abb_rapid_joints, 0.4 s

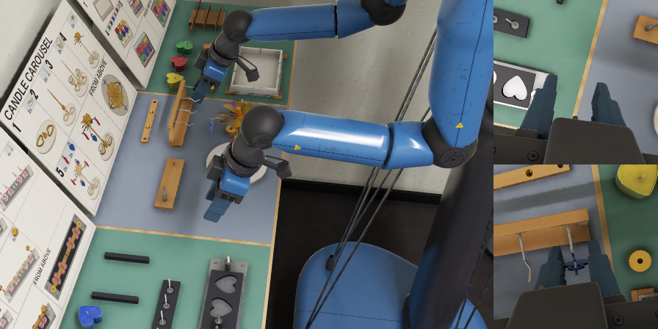R joints -4 3 79 -2 -57 5, 540 -190 867, 43 0 -90, 0 -100 1, 28. L joints 5 -13 112 0 -76 0, 436 246 952, 38 3 -92, 8 -100 0, 40. Torso joints 845. Base. Camera 296 1131 1954, 6 -71 -70, -99 -12 3
T_ROB_R: MoveAbsJ [-4.2,3.0,79.2,-2.4,-56.9,4.8], vmax, fine, tool0;
T_ROB_R: g_MoveTo 27.7;
T_ROB_L: MoveAbsJ [5.1,-13.3,112.0,0.3,-76.3,-0.3], vmax, fine, tool0;
T_ROB_L: g_MoveTo 40.0;
Set_torso [845.0];
Set_base [0.0,0.0,0.0];

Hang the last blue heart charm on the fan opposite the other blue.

T_ROB_R: MoveAbsJ [-4.7,-1.6,86.7,-2.6,-59.8,5.2], vmax, fine, tool0;
T_ROB_R: g_MoveTo 25.1;
Set_base [-0.2,0.1,0.0];
